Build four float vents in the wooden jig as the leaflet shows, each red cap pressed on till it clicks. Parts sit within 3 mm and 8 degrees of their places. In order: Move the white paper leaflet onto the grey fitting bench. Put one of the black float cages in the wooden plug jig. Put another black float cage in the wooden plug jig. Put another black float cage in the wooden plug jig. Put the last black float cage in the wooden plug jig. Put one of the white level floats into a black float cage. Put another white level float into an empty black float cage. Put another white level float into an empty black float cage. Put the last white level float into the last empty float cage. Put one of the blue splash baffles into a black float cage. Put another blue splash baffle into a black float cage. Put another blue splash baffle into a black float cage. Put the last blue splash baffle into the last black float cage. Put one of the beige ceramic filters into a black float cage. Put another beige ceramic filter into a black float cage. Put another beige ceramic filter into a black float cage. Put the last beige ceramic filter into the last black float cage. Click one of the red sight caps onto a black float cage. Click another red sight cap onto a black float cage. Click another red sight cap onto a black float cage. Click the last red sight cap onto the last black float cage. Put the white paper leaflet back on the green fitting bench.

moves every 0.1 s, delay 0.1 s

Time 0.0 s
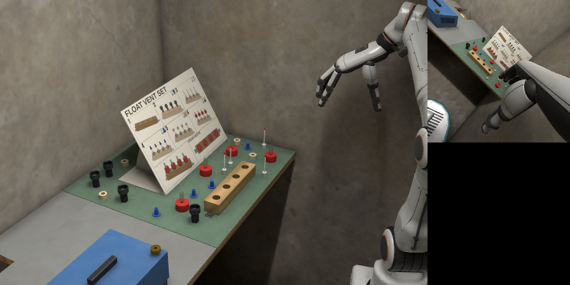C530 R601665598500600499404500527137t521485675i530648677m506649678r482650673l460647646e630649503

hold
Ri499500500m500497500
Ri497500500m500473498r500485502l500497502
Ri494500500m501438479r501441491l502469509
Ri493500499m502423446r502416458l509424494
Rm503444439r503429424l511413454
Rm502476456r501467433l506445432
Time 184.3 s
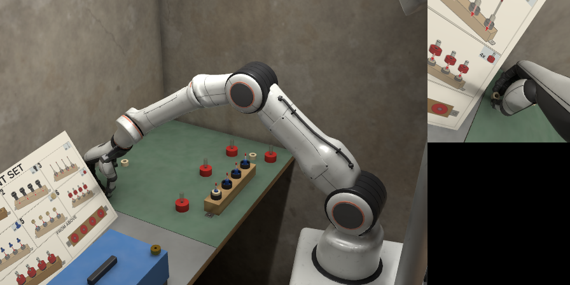C530 R412729581500600500416500554019t521546676i534586677m509586678r486557587l470557578e523616522

R526463500500497500500
R538466500499497500500r500501497l500501498
R545473501499496499500
R549479500499495499500
R550482500499495499500r499502499
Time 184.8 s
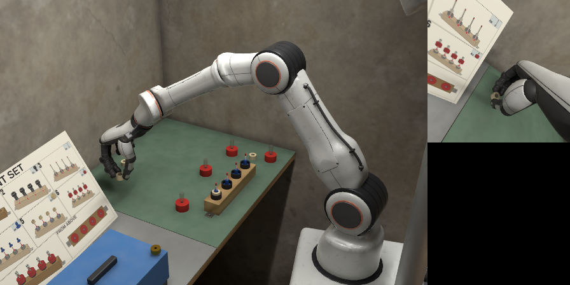C530 R429714581499600500413499549018t521546676i534586677m509585678r486558583l469559575e536604518

R552486501499496499500
R553488501499495499500
R552491500499495499500
R552492500499495499500
R554493500499494498500
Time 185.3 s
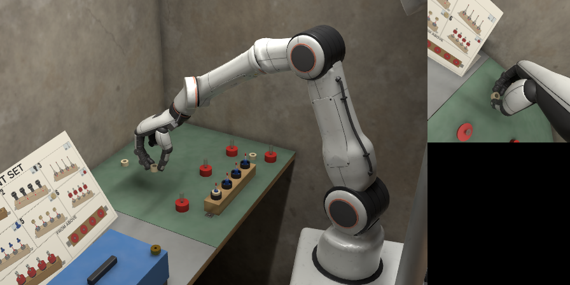C530 R459707581498600500408499540018t521546676i534586677m509585678r485560582l469559575e558592510

R554494501500494498500
R553496500499495499500
R553497500499495499500
R553498501499496498500
R553500500499496498500
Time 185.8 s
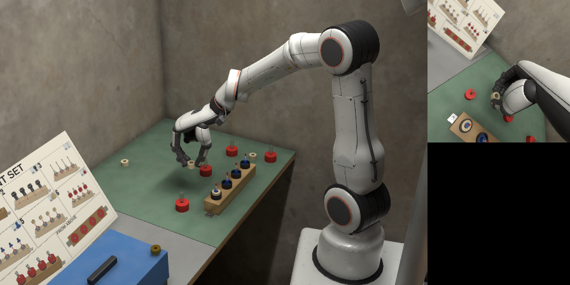C530 R488704581499600500405499531018t521546676i534586677m509585678r485560582l469559575e571587502

R552502500499496498500
R549505500499497498500
R535509500499498498500
R521511500
R509508500
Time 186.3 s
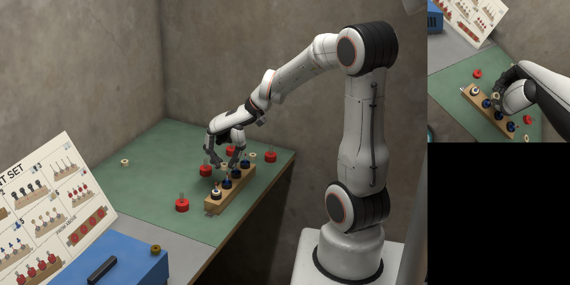C530 R509707581499600500404499527018t521546676i534586677m509585678r485560582l469559575e576586498

hold
R501500500
hold
hold
hold
hold
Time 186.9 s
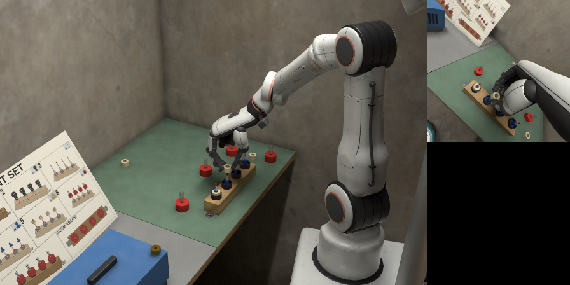C530 R509708581500600499404501527018t521546676i534586677m509585678r485560582l469559575e576586499

hold
hold
R499500500
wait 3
R500500499501500500500
R499502500501500498500
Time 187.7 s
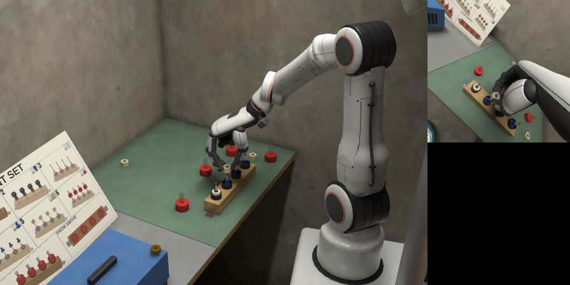C530 R509708581500600500404500527018t521546676i534586677m509585678r485560582l469559575e576586499

R499504500
R499505500
R500505499
R500505499
R500505499
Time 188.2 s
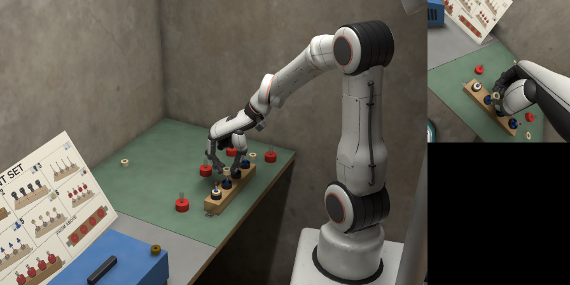C530 R509711581502600500404502527018t521546676i534586677m509585678r485560582l469559575e575587500

R500504499
R501504500t501505498i499498500m500498499
R501505500
R500505500
R500504499
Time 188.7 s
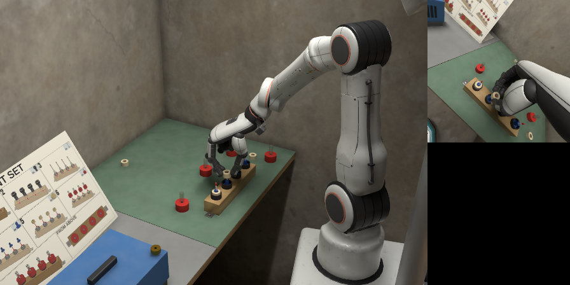C530 R509714581502600500404502527018t522546676i533586678m509586678r485560582l469559575e575587502

R500504499
R500505499t500502500r500500501l501499500
R500505500r500499502l501499501
R501505500
R501504500t500504499i500499500m500499500l501499501
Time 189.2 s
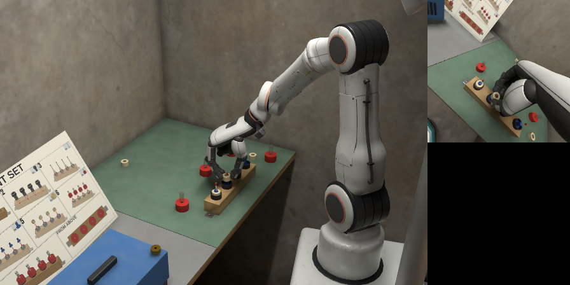C530 R509717581502600500404502527019t522545676i533586678m509585678r486559584l469558576e574587503

R500504499
R500504499
R500505500
R500505500t500501500i500499500m500499500
R500504500t500499500i500499500m500499500
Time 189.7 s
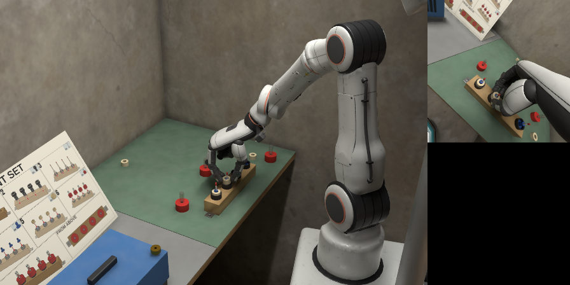C530 R509720581502600500404502527019t522546676i534586678m509586678r486559584l470557577e573588506

R500503499i500501500m500501500
Rt500498500i500502500m500502500
Rt500498500i500503500m500503500
Rt500497500i500504500m500503500
Rt500495500i500506500m500507500r500500503l500499502
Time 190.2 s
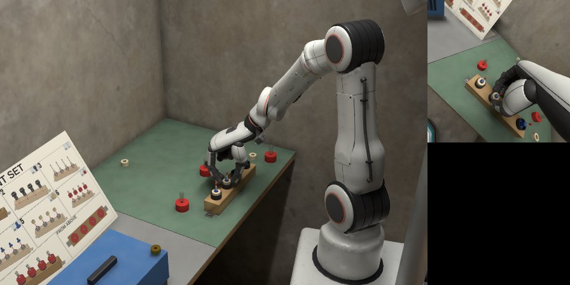C530 R509721581502600500404502527025t522543676i534589678m509589678r486559584l470557577e573588506

Rt500497500r500499506l500500504
Rr500499507l500500504
Rt500499501r500498505l500500504
R501494500r500500503
R501484500t500499500r500500502l501500502
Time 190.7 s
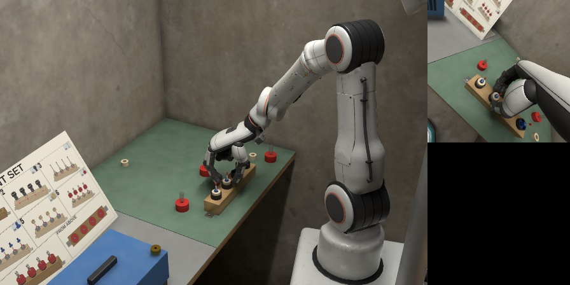C530 R509720581502600500404502527034t521539677i534594679m509595678r486557592l469556582e573588506

R499476500l501500502
R496473501
R487477506500501500500l501499501
R473485515500502500500
R462493521500503500500
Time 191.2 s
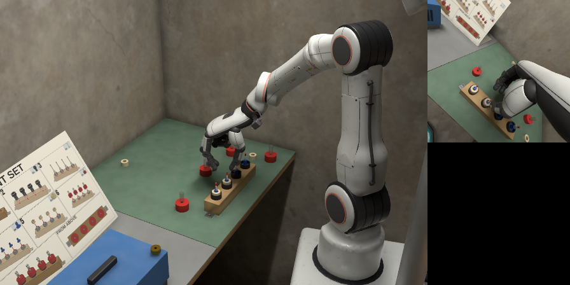C530 R503708585502600500404502528035t521538676i534594678m509595678r486557594l470556584e573587503

R457497523500504500500
R455498524500505501500
R454499524500505501500
R455500524501506502500
R455501524501506502500
